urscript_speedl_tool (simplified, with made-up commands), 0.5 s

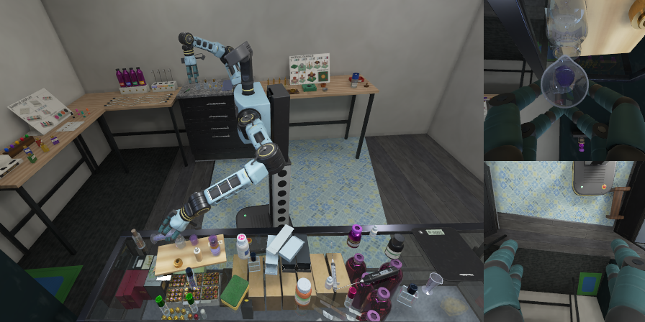R -336 450 1517, 0 100 0, 9 0 -100, 112, tips 19 -66 131, 19 66 131, -19 66 131, -19 -66 131. L -375 779 621, -76 65 -1, 2 0 -100, 34, tips 19 25 131, 19 -25 131, -19 -6 130, -19 6 130. Base. Camera 1786, -5 59 81, 100 8 0

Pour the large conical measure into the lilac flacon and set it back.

right: speedl(in_tool([0.000, 0.000, 0.000, 0.00, 0.00, 0.00]), a=5)
right: rq_move(0)
right: set_thumb([0.000, 0.000, 0.000])
right: set_index([0.000, 0.000, 0.000])
right: set_middle([0.000, 0.000, 0.000])
right: set_ring([0.000, 0.000, 0.000])
left: speedl(in_tool([0.001, 0.001, -0.012, 0.00, -0.22, -0.01]), a=5)
left: rq_move(213)
left: set_thumb([0.000, 0.000, 0.000])
left: set_index([0.000, 0.000, 0.000])
left: set_middle([0.000, 0.000, 0.000])
left: set_ring([0.000, 0.000, 0.000])
set_base([0.000, 0.000, 0.000])
